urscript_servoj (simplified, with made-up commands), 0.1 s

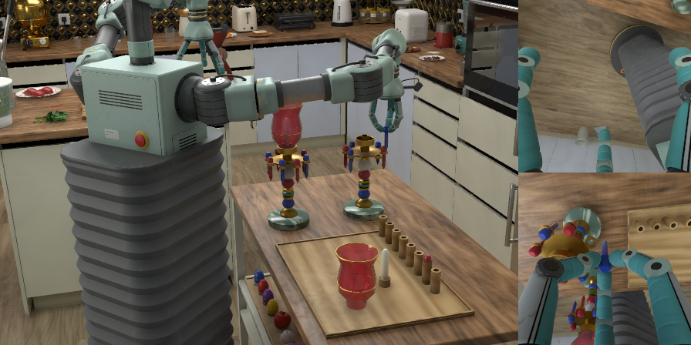R joints 99 57 -90 74 -129 121 -34, 538 -456 303, 0 0 -100, -99 -17 0, 13, tips 0 -13 146, 13 7 146, -14 8 146. L joints 117 33 -86 104 -109 127 -61, 432 136 448, 0 0 -100, 0 -100 0, 142, tips 0 82 147, 71 -41 147, -71 -41 147. Torso joints 493. Base. Camera -1266 -1237 883, 77 53 -34, 55 -83 -4
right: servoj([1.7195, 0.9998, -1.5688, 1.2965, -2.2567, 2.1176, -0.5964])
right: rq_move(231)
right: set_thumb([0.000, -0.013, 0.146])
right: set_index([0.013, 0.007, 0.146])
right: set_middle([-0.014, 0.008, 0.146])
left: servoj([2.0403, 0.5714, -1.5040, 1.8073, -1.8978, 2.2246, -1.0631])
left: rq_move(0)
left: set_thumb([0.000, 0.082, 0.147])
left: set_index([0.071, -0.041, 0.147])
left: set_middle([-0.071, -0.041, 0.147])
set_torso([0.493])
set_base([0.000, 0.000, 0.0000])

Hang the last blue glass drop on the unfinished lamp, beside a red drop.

right: servoj([1.6991, 0.9533, -1.5509, 1.3030, -2.2511, 2.1069, -0.5333])
right: rq_move(255)
right: set_thumb([0.000, -0.006, 0.142])
right: set_index([0.002, 0.002, 0.141])
right: set_middle([-0.003, 0.002, 0.141])
left: servoj([2.0405, 0.5697, -1.5029, 1.8080, -1.8973, 2.2249, -1.0608])
